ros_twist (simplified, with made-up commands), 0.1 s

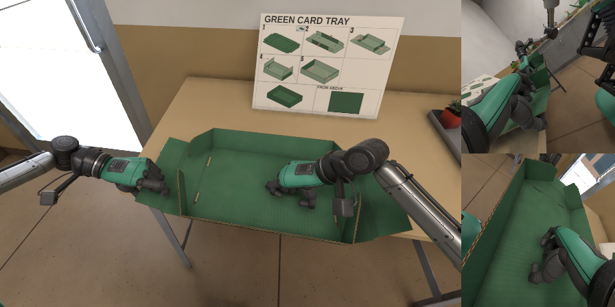R 435 -68 798, -1 -5 -100, 27 96 -5, 25, tips 16 18 107, 17 74 105, 6 43 74, -10 40 66, -22 39 60. L 377 246 822, 1 -51 -86, -1 86 -51, 27, tips 16 -18 107, 16 -75 108, 6 -44 75, -10 -40 66, -21 -39 59. Base. Head 10 40. Camera 140 15 1282, 66 14 -74, 18 -98 -2

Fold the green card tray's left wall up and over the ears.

right_twist: {linear: {x: 0.000, y: 0.000, z: 0.000}, angular: {x: 0.00, y: 0.00, z: 0.00}}
right_gripper: {position: 0.033}
right_thumb: {thumb_x: 0.000, thumb_y: 0.000, thumb_z: 0.000}
right_index: {index_x: 0.000, index_y: 0.000, index_z: 0.000}
right_middle: {middle_x: 0.000, middle_y: 0.000, middle_z: 0.000}
right_ring: {ring_x: 0.000, ring_y: 0.000, ring_z: 0.000}
right_little: {little_x: 0.000, little_y: 0.000, little_z: 0.000}
left_twist: {linear: {x: 0.077, y: -0.092, z: 0.162}, angular: {x: 0.30, y: 0.04, z: -0.01}}
left_gripper: {position: 0.026}
left_thumb: {thumb_x: 0.000, thumb_y: 0.000, thumb_z: 0.000}
left_index: {index_x: 0.000, index_y: 0.000, index_z: 0.000}
left_middle: {middle_x: 0.000, middle_y: 0.000, middle_z: 0.000}
left_ring: {ring_x: 0.000, ring_y: 0.000, ring_z: 0.000}
left_little: {little_x: 0.000, little_y: 0.000, little_z: 0.000}
cmd_vel: {linear: {x: 0.000, y: 0.000}, angular: {z: 0.00}}
head: {pan: 0.00, tilt: 0.00}
